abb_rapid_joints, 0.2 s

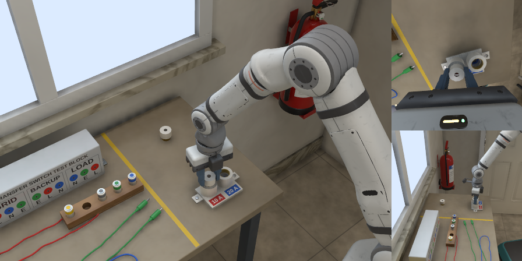R joints 6 36 110 0 35 -160, 560 -53 66, -1 0 -100, -43 -90 0, 34. Torso joints 563. Camera 93 595 1047, 44 -55 -71, -78 -62 0
MoveAbsJ [6.0,36.1,109.9,-0.1,34.7,-160.4], vmax, fine, tool0;
g_MoveTo 34.2;
Set_torso [562.9];

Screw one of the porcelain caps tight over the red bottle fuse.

MoveAbsJ [6.1,36.1,109.9,0.3,34.6,-139.3], vmax, fine, tool0;
g_MoveTo 0.0;
